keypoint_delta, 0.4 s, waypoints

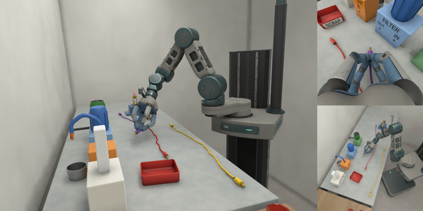R -104 315 1012, -31 69 -65, -42 51 75, 5, tips 0 -9 158, 10 0 159, 0 15 156, -17 0 156. Base. Camera 391, -1 21 98, 100 6 0

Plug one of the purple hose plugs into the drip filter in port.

R512506479446499530460495526t500507496i490500495m500494497r504500498 B500500500
